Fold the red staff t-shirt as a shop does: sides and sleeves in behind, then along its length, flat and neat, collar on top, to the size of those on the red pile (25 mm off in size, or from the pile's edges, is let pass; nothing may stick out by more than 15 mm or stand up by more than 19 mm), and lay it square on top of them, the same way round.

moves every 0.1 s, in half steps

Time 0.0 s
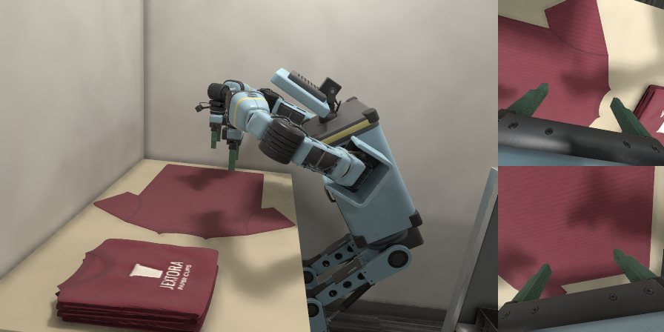C518 R472604629501600500507500600110e523560685 L493600554500600500493500400110e524558485

hold
B499502499
B497505498
B493511495
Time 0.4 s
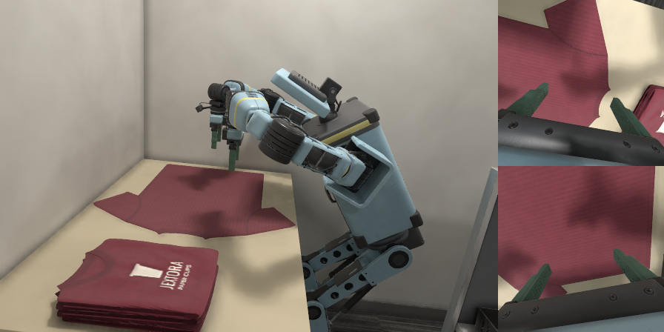C518 R472604628501600500507500600110e524560684 L493600554500600500493500400110e524558485

B489517492
B486522490
B484526489
B482530487
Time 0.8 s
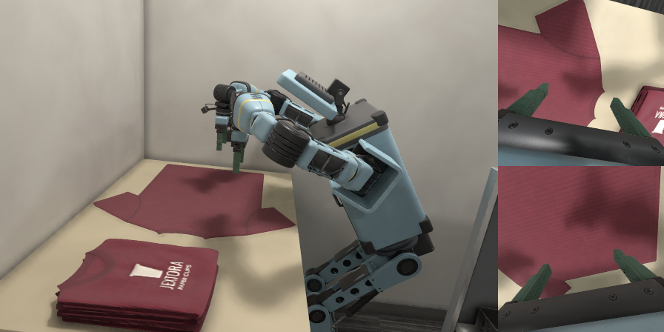C518 R479604622501600500510500599110e531560678 L498600547500600500490500401110e526558478

B480533485
B479535484
B478536483
B478537483
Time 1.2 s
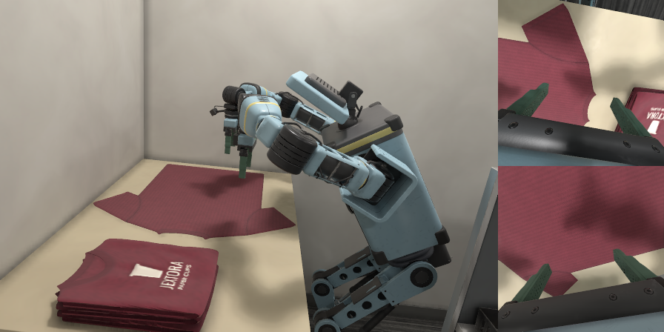C518 R489604613501600500515500599110e543560666 L504600536500600500485500401110e529558466

B478537483
B479535484
B480532485
B482529487
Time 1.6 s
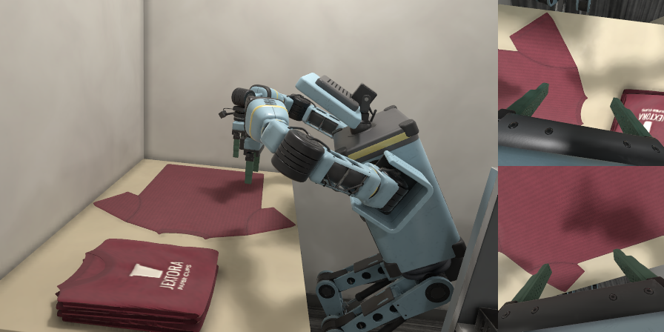C518 R498604603501600500520500598110e555560653 L509600526500600500480500402110e531558455

B484526489
B487521490
B489517492
B493511495
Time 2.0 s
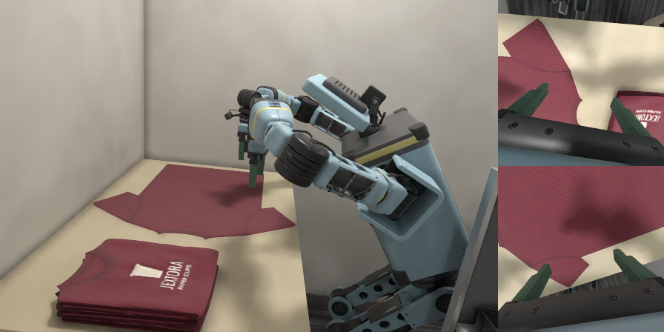C518 R503604596501600500522500597110e562560645 L512600520500600500477500403110e532558447

B497506498
hold
hold
hold
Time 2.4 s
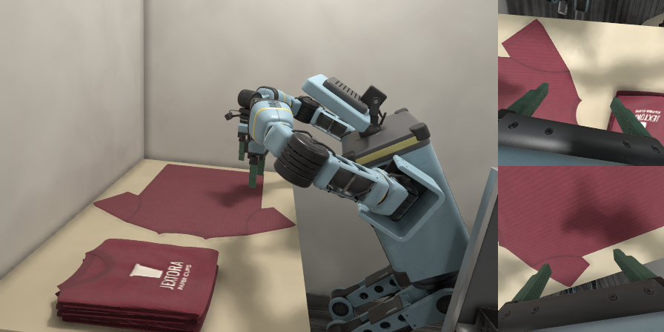C518 R503604596501600500523500597110e563560643 L512600519500600500477500403110e532558446

hold
hold
hold
hold
R502504511500504500460 L504506505500494500460
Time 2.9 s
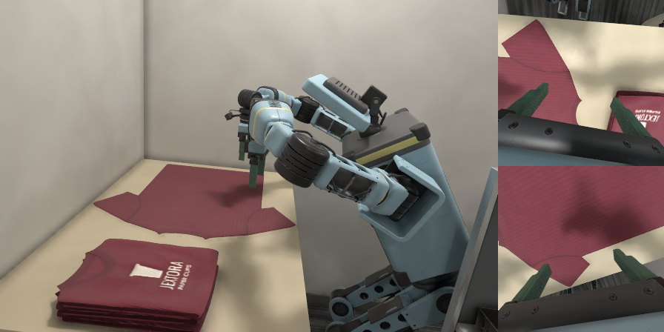C518 R503604596501600500523500597110e563560643 L512600519500600500477500403110e532558446

R507510522500510500460 L508512510500488500460
R508518537500516500460 L513518516500480500460
R512522547500520500460 L517522521500474500463
R513524555500526500473 L522528525500470500500
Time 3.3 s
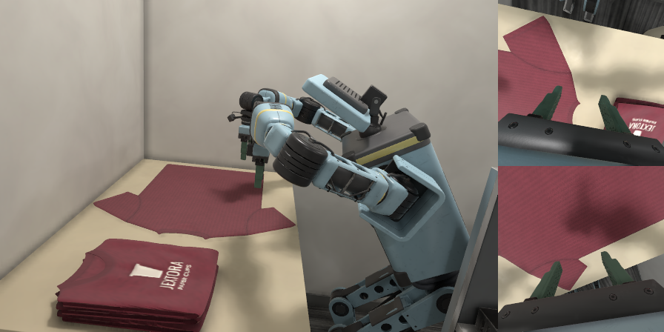C518 R505607602501600500531500595070e566562649 L514603522500600500488500401066e531558448

R515526559500528500500 L524530529500468500500
R516528562500528500500 L524530529500466500500
R515528563500528500500 L522530527500466500500e494496520
R515528563500528500500 L524532529500466500500e494492523
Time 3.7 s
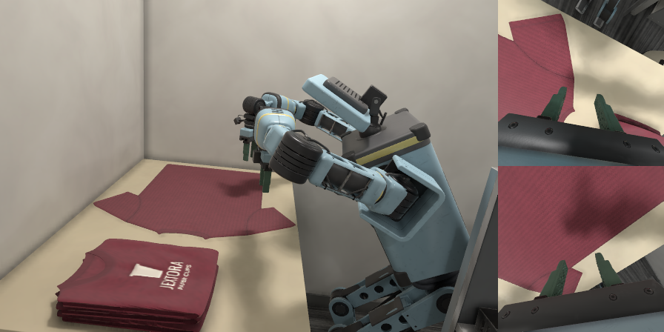C518 R508613616501600500552500585050e572566658 L520610528500600499516499401050e529558452

R516528562500528500500 L523532530500466500500
R516528562500528500500 L523532530500466500500
R516528562500528500500e532512531 L522530527503466499500
R516528562500528500500e531510529 L522530527503464499500
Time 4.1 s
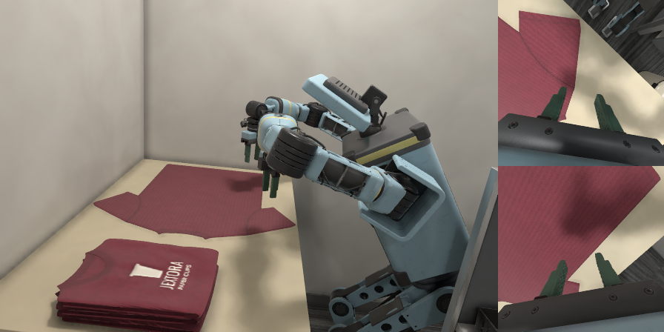C518 R512619630501600500569500572050e579569666 L525617535500600500540500409050e528557458

R514528561500526500500e531510526 L524532529500466500500
R516530562500528500500 L524532529500466500500
R515528563500528500500 L524530529500466500500
R516528562500528500500 L524530529500466500500
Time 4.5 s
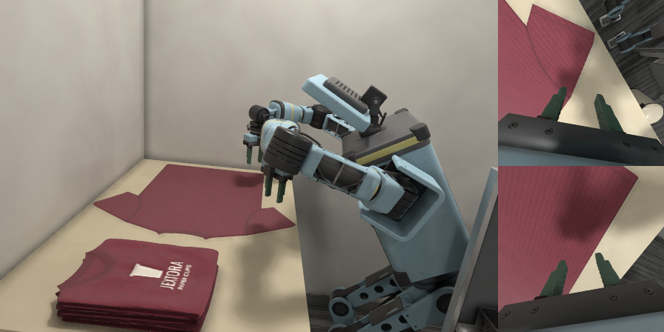C518 R515625641501600500581500559050e586572672 L529623540500600500560500420050e526558465

R514528561500528500500 L524530529500466500500
R516528562502528501500 L524532529500466500500e495498535
R515528563502528501500 L522532527500466500500e497496537
R516528562500526500500 L522530527502466501500
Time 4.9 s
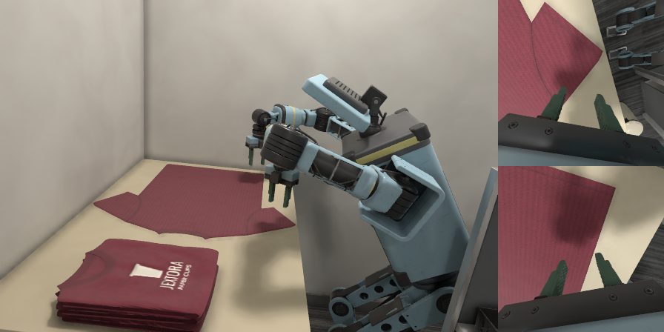C518 R518632656500600500592500538050e593575676 L535630547500600499580499440050e525558473

R516528562500528500500 L522530527502466501500
R516528562500528500500 L524532529501466498500
R516528562500528500500 L523530530500466500500
R515528563500528500500 L524532529500464500500
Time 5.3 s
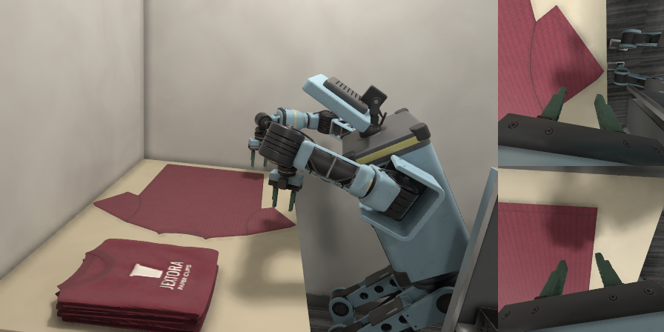C518 R521637668500600500598500521050e598579679 L540636552500600500592500460050e524559481

R514526561500528500500e519508508 L524530529500466500500
R515526556500524500500e517506507 L521528526502468501500
R514524551500522500500e513504506 L519526522502472501500
R510518538502518501500 L515520517501478498500
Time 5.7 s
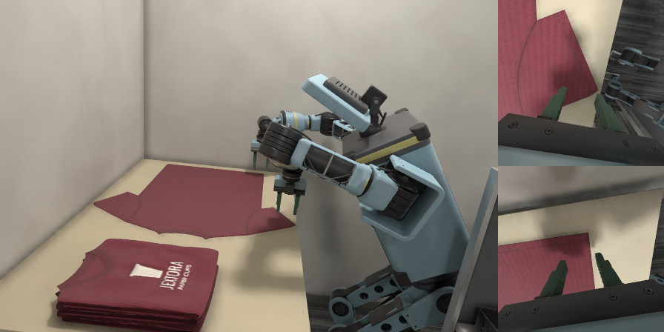C518 R525643682500600499600500499050e601580681 L545643559500600500599500486050e524561490

R506510526502512501500 L510512514500484500500
R503506514500506500500 L505506506500492500500
L502502501
R500500500
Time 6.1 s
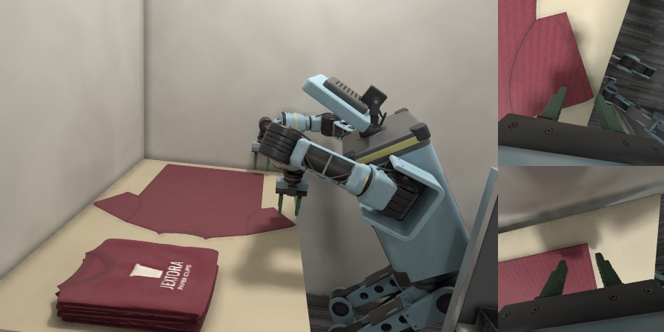C518 R526645686500600500600500493050e602581681 L546645560500600500600500493050e524561492

hold
R500500500
R497502498 L497504501e502494501
R492506497 L494508501
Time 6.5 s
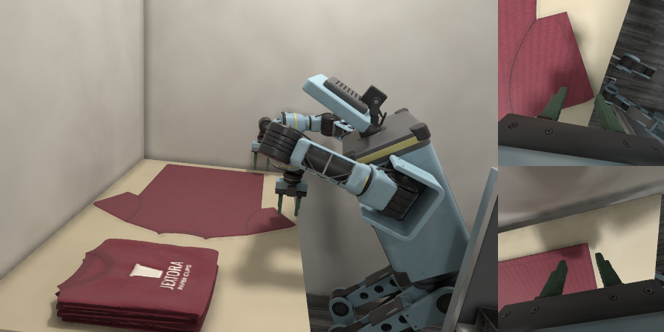C518 R525645686500600500600500494050e602581681 L546645560500600500600500493050e524561492

R488512497 L493512500
R486516495 L493516500
R486518495 L493518500
R491520496 L493520500
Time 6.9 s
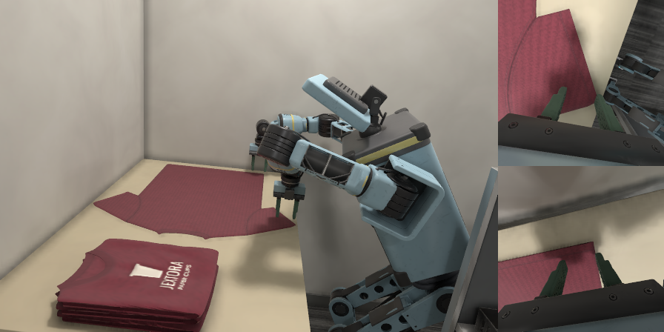C518 R522649685500600500600500494050e599582680 L545649560500600500600500493050e524563493

R496520499 L496520499
R500518500 L500518500
R500516500 L502514501
R500512500 L500510500
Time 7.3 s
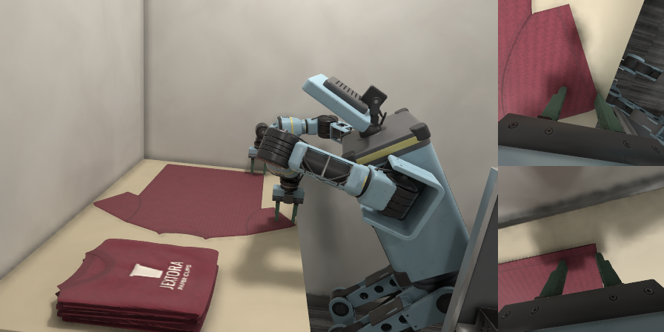C518 R522653685500600500600500494050e598584680 L544652560500600500600500493050e523565494

R500506500 L500506500
R500502500
hold
hold
R500502500501502498500 L498504499
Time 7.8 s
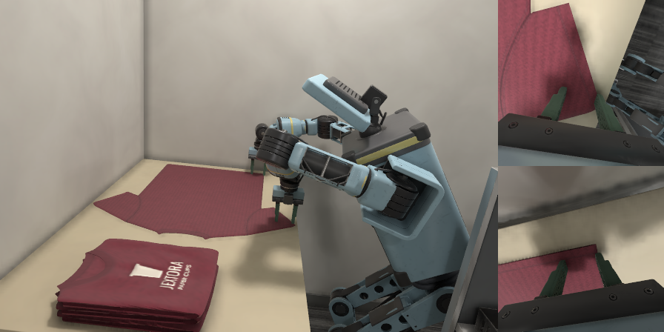C518 R522653685500600500600500493050e598584680 L544653560500600500600500493050e523565494

R500506500 L499506497
hold
hold
L500504500
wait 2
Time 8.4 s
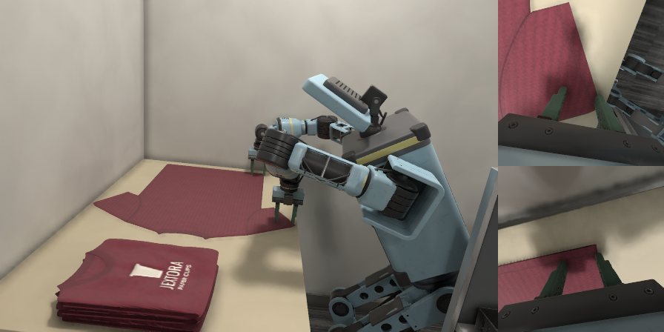C518 R522654685501600500600499493050e597584679 L544653560500600500600500493050e523566494

R499502502501500503500
R501506503501498503500
hold
R500502500
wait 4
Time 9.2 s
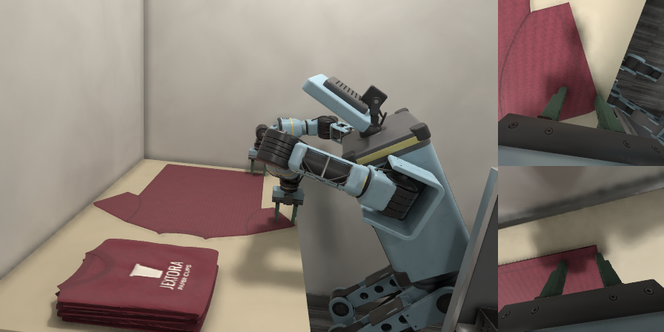C518 R522654685499600500600501494050e598584680 L544653560500600500600500493050e523566494

R500502500500500500490 L500504500500500500490
hold
hold
hold
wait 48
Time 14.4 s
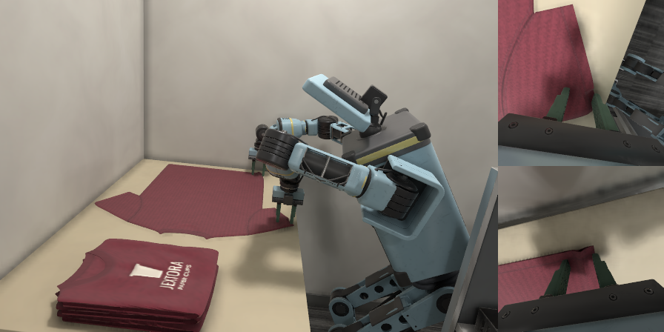C518 R522654685499600500600501494040e598584680 L544653560500600500600500493041e523566494

R500502500500500500490 L498504499500500500490
hold
hold
hold
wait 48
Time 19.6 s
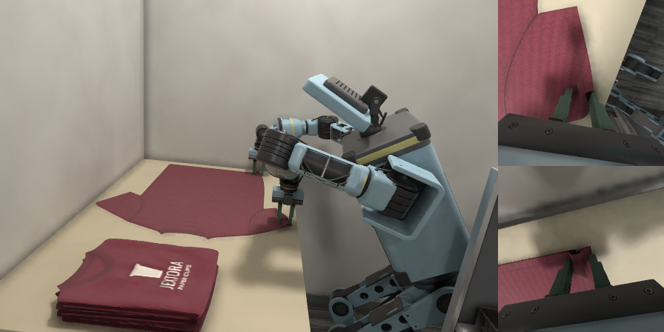C518 R522654685499600500600501494030e598584680 L544653560500600500600500493031e523566493

R499502502500500500490 L501504498500500500490
R499502502500500500490 L501504498500500500490
R500504500500500500495 L500504500500498500492
hold
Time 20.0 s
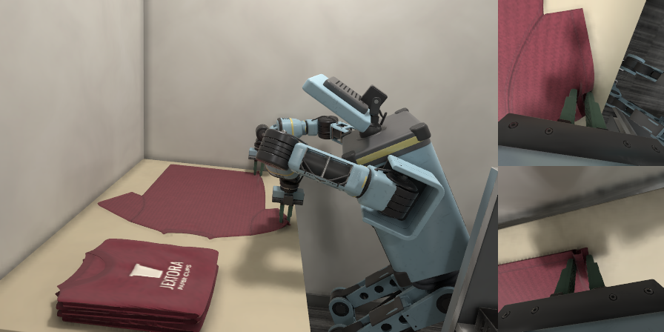C518 R522654685499600500600501494017e598584680 L544653560500600501600500494016e523566493

hold
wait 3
R500502500499500497491 L500504500500500500492
R500502500499500497491 L500504500500500500492
R500504500500500500493
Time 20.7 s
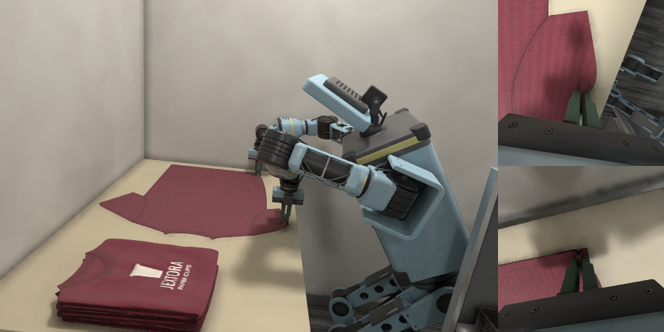C518 R522654685500600500600500494007e598584679 L544653560500600501600500494006e523566493

L500504500500500500495
hold
hold
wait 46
R500498500 L500498500
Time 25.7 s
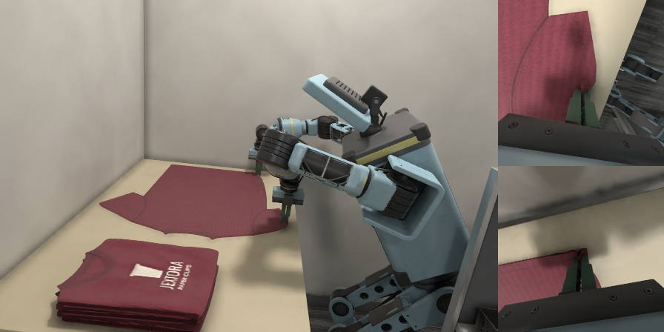C518 R522654685499600500600501494004e598584680 L544653560500600501600500494004e523566493

R502492501 L501494498
R502486501 L503486499499502502500
R504480501499500497500 L506480499
R508476498 L510478500
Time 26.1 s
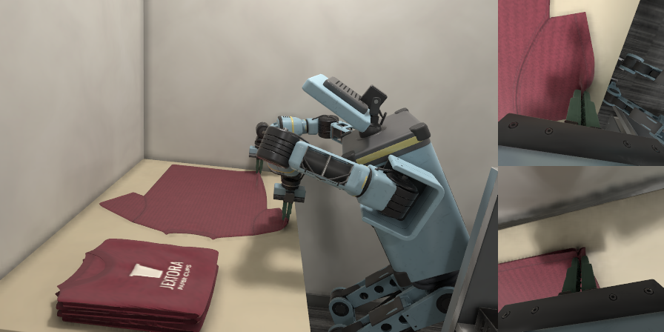C518 R523651685500600500600500494004e599583680 L545651560500600500600500493004e523564493

R510478500 L510478500
R514480500 L513480499
R516484499 L516484499498500499500
R513488499 L513488499
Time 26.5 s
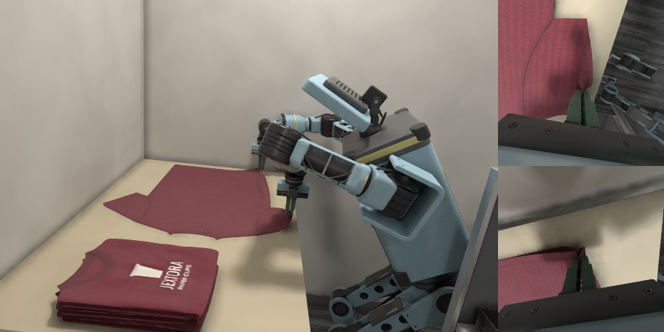C518 R526647685500600500600500494004e602582681 L548646560500600500600500493004e524562493

R510492500 L510490500
R506496499500502500500
R503500499
hold
hold
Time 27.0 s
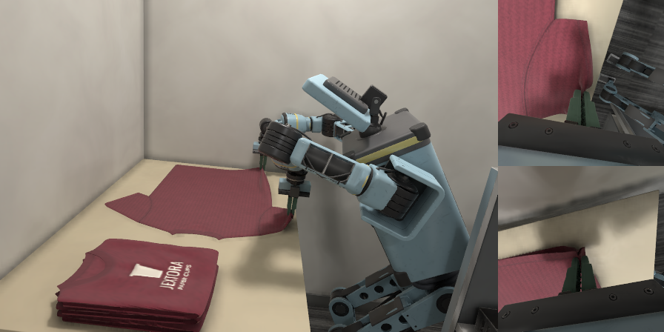C518 R527646685500600500600500493004e603582681 L549645560500600500600500493004e524561493

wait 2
B499500500
B497499500
B495499500
B494499500
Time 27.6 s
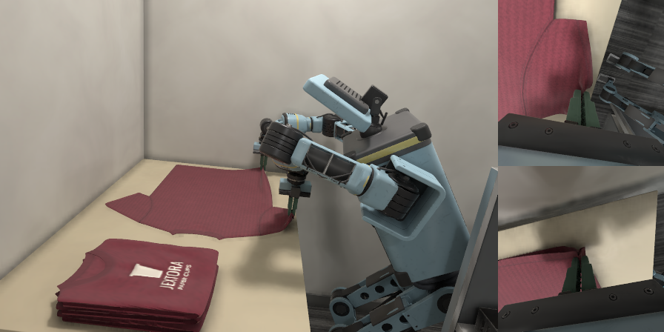C518 R528646685500600500600500493004e604582681 L550645560500600500600500493004e525561493

B494499500
B493499500
B492499500
B491498500
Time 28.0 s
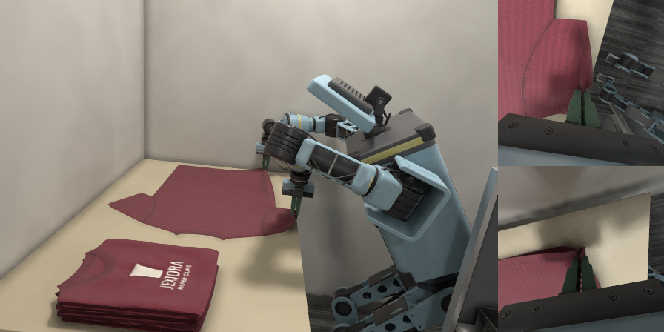C518 R531646684500600500600500493004e607582681 L553645560500600500600500493004e528561493

B491498500
B490498500
B490499500
B490499500
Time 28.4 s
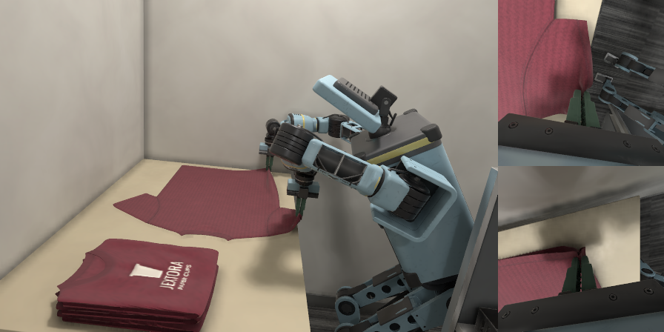C518 R535646684500600500600500493004e612582681 L557645559500600500600500493004e533561493

B489498500
B489498500
B490498500
B491498500
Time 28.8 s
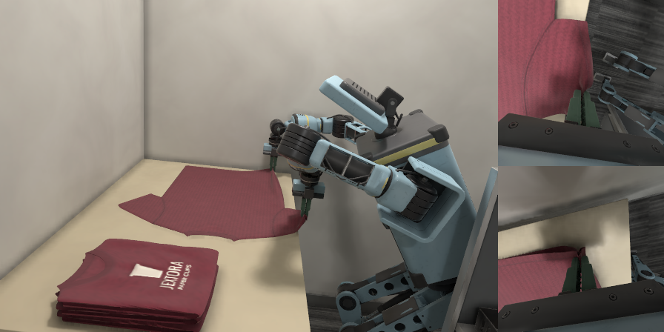C518 R539646684500600500600500493004e616582681 L561645559500600499600500493004e537561492

B491498500
B491499500
B492499500
B493499500
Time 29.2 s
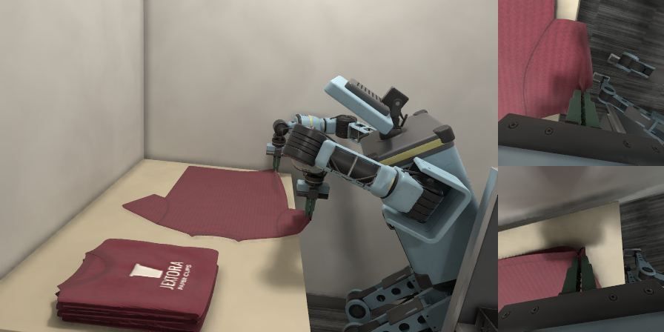C518 R544646684500600500600500493004e620582681 L566645559500600500600500493004e541561492

B495499500
B496499500
B496499500
hold
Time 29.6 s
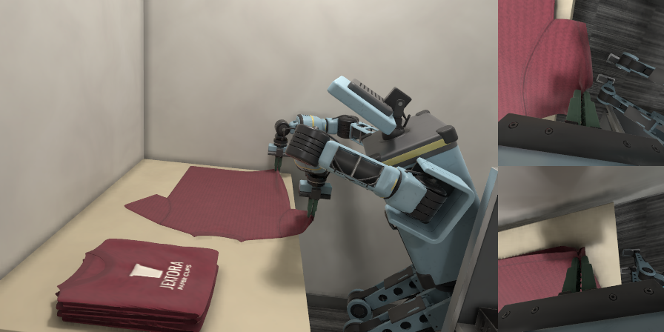C518 R546646684500600500600500493004e622582680 L568645559500600500600500493004e543561492

hold
hold
hold
hold
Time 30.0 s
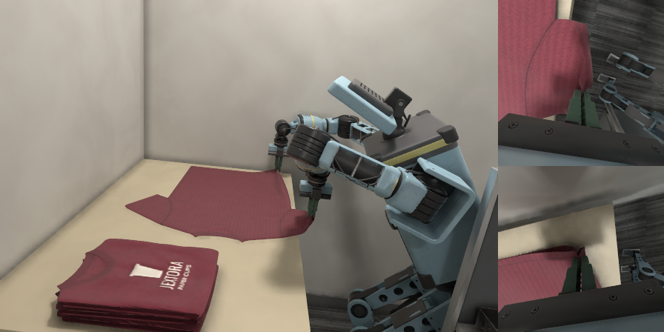C518 R546646684500600500600500493004e622582680 L568645559500600500600500493004e543561492

hold
hold
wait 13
B499500500
hold
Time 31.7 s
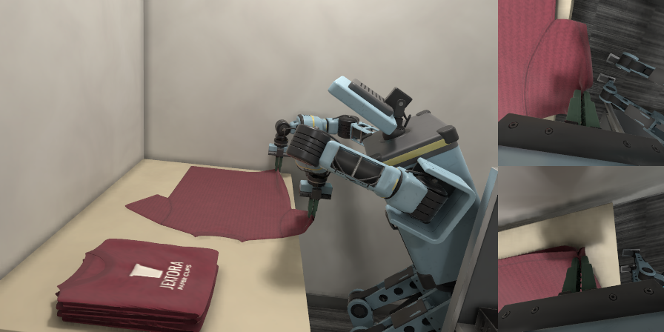C518 R546646684500600500600500493004e622582680 L568645559500600500600500493004e543561492

hold
hold
hold
hold
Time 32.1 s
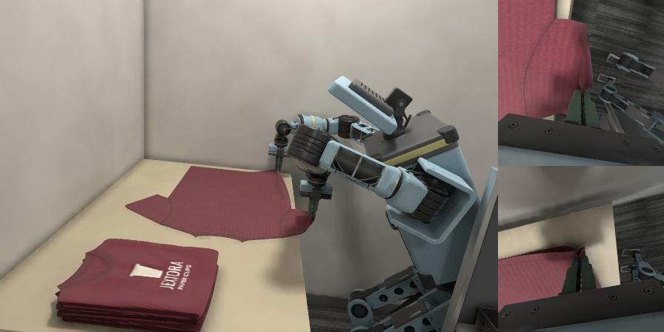C518 R546646683500600500600500493004e623582680 L568645559500600500600500493004e543561492

hold
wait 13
R504500498 L504500498
R507500493 L507500493
R512500489 L512500489
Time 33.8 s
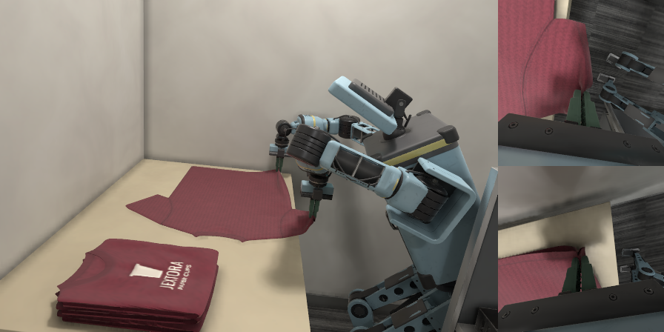C518 R547646683500600500600500493004e623582681 L569645558500600500600500493004e543561492

R516500487 L517500485
R520500485 L519500484
R521500480 L520500482
R521500480 L522500481
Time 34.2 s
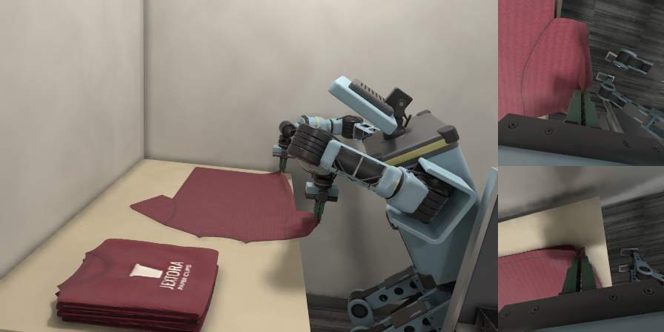C518 R551646679500600500600500493004e627582682 L573645555500600500600500493004e544560490

R522500481 L522500481
R522500481 L522500481
R520500482 L521500480
R517500482 L520500482
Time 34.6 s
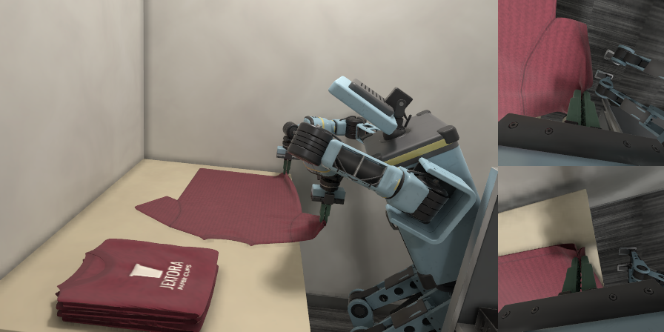C518 R556646675500600500600500493004e632583683 L578645550500600500600500493004e544559489

R517500485 L517500485
R515500489 L515500489
R508498491 L508496491
R502496494 L493484495
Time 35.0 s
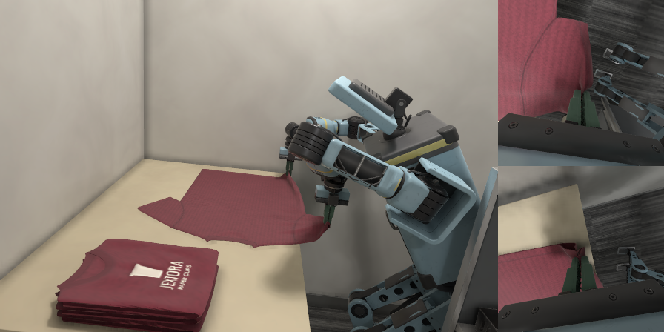C518 R558646673500600500600500493004e634583684 L580645548500600500600500493004e544558488

R497492498 L478470500e505482479
R494490501 L474460502e507476476
R493488503 L476456503
R492488502 L472452502500500500500
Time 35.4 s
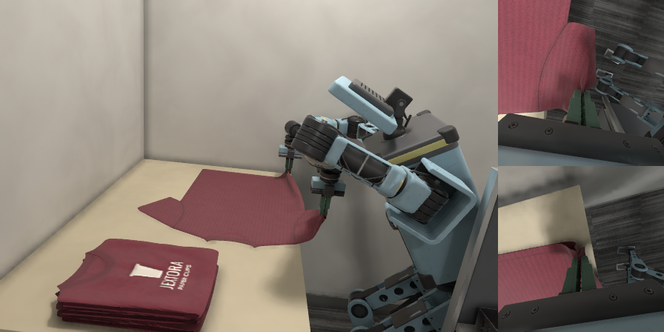C518 R557644673500600500600500493004e633582683 L576637548500600500600500493004e545554483

R490490500 L464450502
R488490499 L457450502
R487490501 L454454503
R487490501 L449458504
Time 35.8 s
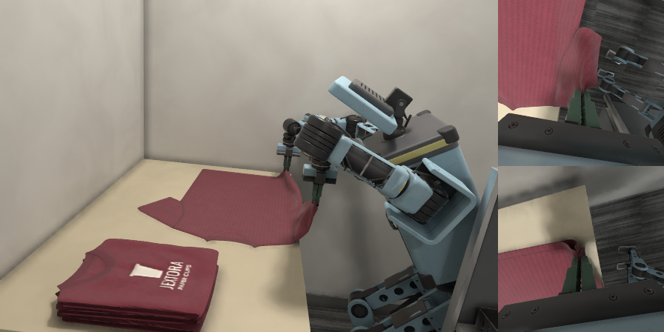C518 R555642673500600500600500493004e631581683 L566626549500600500600500493004e546552477

R484492501 L442462504
R483492500 L437468503e503496485
R481494499 L434474504e502496489
R480496501 L431478506
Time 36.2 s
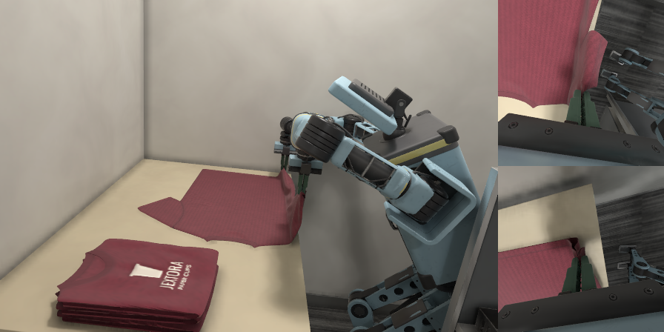C518 R551640673500600500600500493004e628581682 L552619550500600500600500493004e546551474

R480498501 L431484506
R481502504 L429490505
R479502502 L426494505
R480502501 L426500505
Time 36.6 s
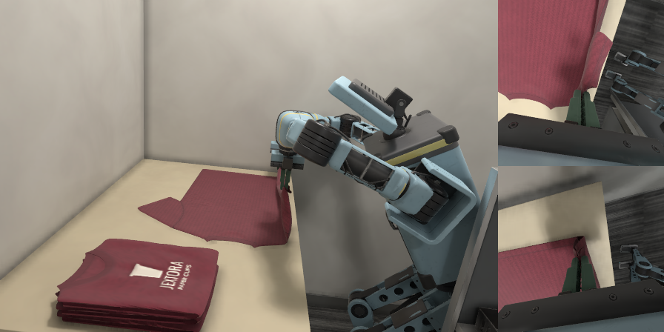C518 R547640673500600500600500493004e624581681 L536617551501600500600499493004e545554474

R480504501e482494495 L428506506
R480506501e483494493 L429510505
R482506502e485498494 L432516504
R483508500e486502493 L436520505
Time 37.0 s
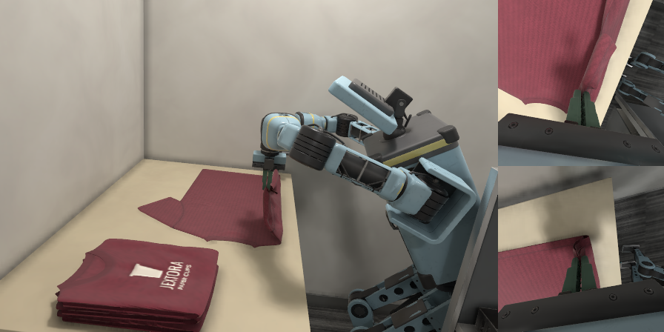C518 R543642674500600500600500493004e620580679 L521620552501600500600499493004e543558478

R484508501e487504494 L443522505
R487506501e491500496 L454520503
R492506502 L467518502
R494502501 L482510502
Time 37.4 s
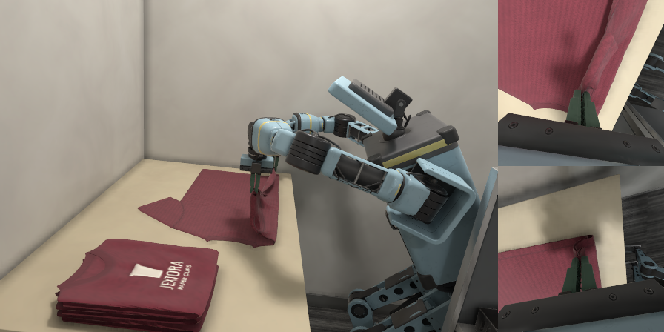C518 R540643674500600500600500493004e617580678 L513624552500600500600500493004e542563481

hold
hold
hold
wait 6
R500502500 L493504500
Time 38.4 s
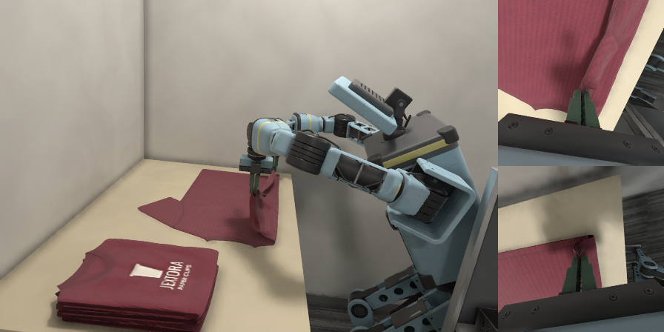C518 R540643674500600500600500493004e616580678 L512624553500600500600500493004e542563482

R499504502 L486510503
R498506503 L479518505
R498508503499502502500 L475524507500502500500
R498510503 L473528508
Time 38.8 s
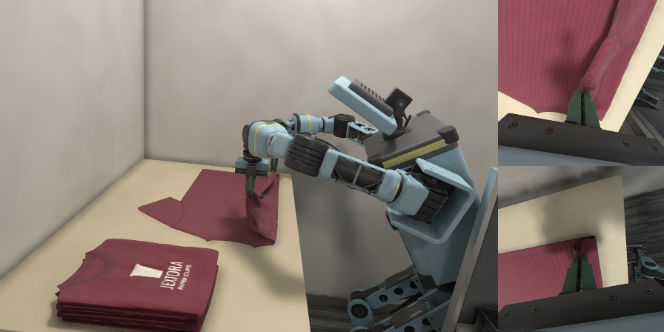C518 R540644674500600500600500492004e616581678 L508628553500600500600500492004e541566484

R498510503500502500500 L470532508502502501500
R498510503500502500500 L470534508501502503500
R498512503500502500500 L473538508
R498512503500502500500 L475538507500502500500e499520523
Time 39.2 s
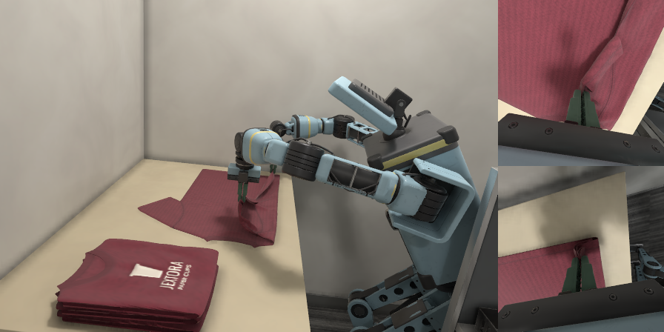C518 R539646675500600500600500491004e616582678 L502635555500600500600500491004e540571489

R498510503500502500500 L477542506500504500500
R498510503 L478540507
R499512502 L482542505
R499510502 L485538504
